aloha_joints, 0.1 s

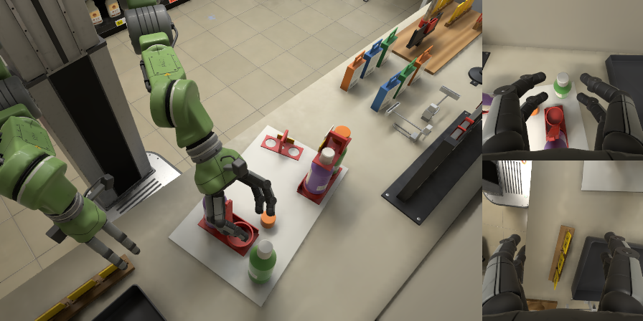R joints 12 -27 75 67 125 148 102, 453 -256 136, 5 7 -100, 99 13 6, 126, tips 18 -74 147, 18 74 147, -18 74 147, -18 -74 147. L joints -30 3 70 34 1 -77 139, 682 -56 229, 72 -5 -69, -7 -100 0, 52, tips 18 34 146, 18 -34 146, -18 -33 146, -18 33 146. Torso joints 792. Base. Camera 831 -274 806, -36 44 -82, 76 65 2
[-0.521, 0.051, 1.226, 0.601, 0.025, -1.346, 2.419, 0.42, 0.018, 0.034, 0.146, 0.018, -0.034, 0.146, -0.018, -0.033, 0.146, -0.018, 0.033, 0.146, 0.206, -0.468, 1.306, 1.166, 2.175, 2.582, 1.785, 1.00, 0.018, -0.074, 0.147, 0.018, 0.074, 0.147, -0.018, 0.074, 0.147, -0.018, -0.074, 0.147, 0.792, 0.000, 0.000, 0.000]

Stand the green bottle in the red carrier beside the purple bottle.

[-0.516, 0.204, 1.103, 0.515, -0.044, -1.289, 2.471, 0.41, 0.018, 0.034, 0.146, 0.018, -0.034, 0.146, -0.018, -0.034, 0.147, -0.018, 0.033, 0.146, 0.206, -0.474, 1.311, 1.169, 2.174, 2.585, 1.782, 1.00, 0.018, -0.074, 0.147, 0.018, 0.074, 0.147, -0.018, 0.074, 0.147, -0.018, -0.074, 0.147, 0.792, 0.000, 0.000, 0.000]
